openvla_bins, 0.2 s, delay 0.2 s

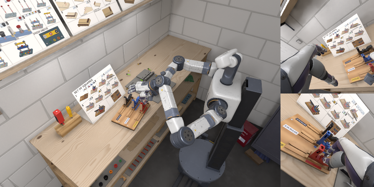R 28 75 1588, -4 70 71, -89 -35 29, 0, tips 16 38 124, 16 55 125, 7 45 63, -10 43 56, -22 42 51. L -9 3 1274, -24 63 74, 90 43 -8, 96, tips 15 12 123, 21 -106 124, 4 -106 125, -13 -107 122, -28 -104 102. Base. Camera 1253, -1 -72 -70

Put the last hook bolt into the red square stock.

128 129 129 128 128 128 0 128 128 128 128 128 128 128 128 128 128 128 128 128 128 128 128 128 128 128 128 128 255 128 128 128 128 128 128 128 128 128 128 128 128 128 128 128 128 128 128
